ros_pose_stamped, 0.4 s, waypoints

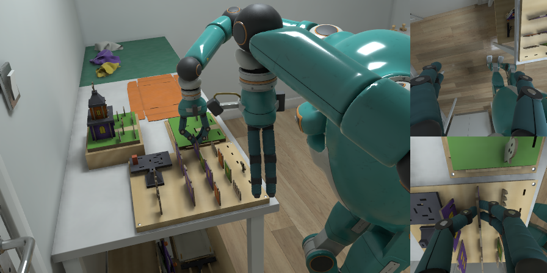R 475 -180 60, 0 1 -100, -97 -24 -1, 0, tips 0 -8 145, 12 7 147, -12 8 146. L 329 308 272, 0 0 -100, 0 -100 0, 126, tips 0 75 145, 12 -74 147, -12 -74 147. Base. Camera 392 857 631, 4 -88 -48, -100 -1 -7
right_pose: {position: {x: 0.4752, y: -0.1796, z: 0.0596}, orientation: {x: -0.789, y: 0.615, z: 0.001, w: 0.004}}
right_gripper: {position: 0.0000}
right_thumb: {thumb_x: 0.0000, thumb_y: -0.0084, thumb_z: 0.1452}
right_index: {index_x: 0.0115, index_y: 0.0070, index_z: 0.1466}
right_middle: {middle_x: -0.0115, middle_y: 0.0077, middle_z: 0.1461}
left_pose: {position: {x: 0.3292, y: 0.3077, z: 0.2720}, orientation: {x: 1.000, y: 0.000, z: 0.001, w: 0.001}}
left_gripper: {position: 0.1261}
left_thumb: {thumb_x: 0.0000, thumb_y: 0.0751, thumb_z: 0.1454}
left_index: {index_x: 0.0115, index_y: -0.0740, index_z: 0.1466}
left_middle: {middle_x: -0.0115, middle_y: -0.0740, middle_z: 0.1466}
base: {forward: 0.0000, left: 0.0000, turn_left: 0.000}

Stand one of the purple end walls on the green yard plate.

right_pose: {position: {x: 0.4752, y: -0.1796, z: 0.0636}, orientation: {x: -0.789, y: 0.615, z: 0.004, w: 0.004}}
right_thumb: {thumb_x: 0.0000, thumb_y: 0.0095, thumb_z: 0.1355}
right_index: {index_x: 0.0115, index_y: -0.0080, index_z: 0.1396}
right_middle: {middle_x: -0.0115, middle_y: -0.0057, middle_z: 0.1400}
left_pose: {position: {x: 0.3288, y: 0.3086, z: 0.2729}, orientation: {x: 1.000, y: 0.000, z: 0.000, w: 0.000}}
base: {forward: -0.0001, left: -0.0002, turn_left: 0.000}
